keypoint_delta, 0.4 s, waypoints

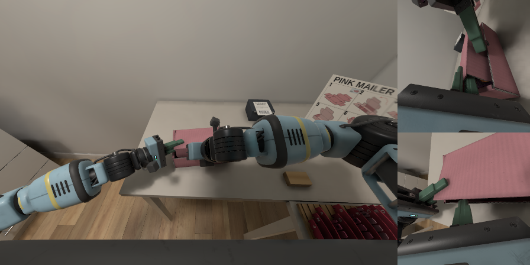R -19 412 265, -43 81 41, 90 34 27, 0. L -70 406 308, 81 19 56, -1 95 -31, 6. Base. Head 0 48. Camera 515, 0 74 67, 100 0 0

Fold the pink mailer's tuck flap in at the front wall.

R516453524515511494516509493 L500502499501494499501505496 B500500500
